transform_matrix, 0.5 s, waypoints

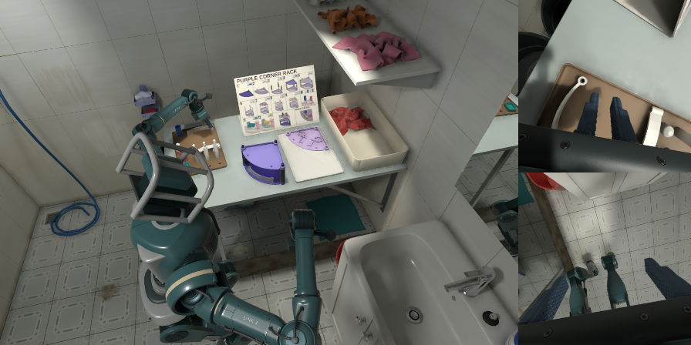R 380 -202 181, 0 0 -100, -18 -98 0, 110. L 311 719 75, 30 2 -95, 13 -99 2, 18. Base. Camera 118 -654 1165, 21 64 -74, 93 -37 -6
right matrix: 0.985 -0.175 -0.001 0.380 -0.175 -0.985 -0.001 -0.202 -0.001 0.001 -1.000 0.181; gripper: 0.110
left matrix: 0.944 0.133 0.302 0.311 0.132 -0.991 0.023 0.719 0.302 0.018 -0.953 0.075; gripper: 0.018
base: 0.000 0.000 0.000

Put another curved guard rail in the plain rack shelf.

right matrix: 0.985 -0.175 -0.001 0.381 -0.175 -0.985 -0.001 -0.201 -0.001 0.002 -1.000 0.181
left matrix: 0.930 -0.093 0.356 0.268 -0.086 -0.996 -0.035 0.785 0.357 0.002 -0.934 0.053
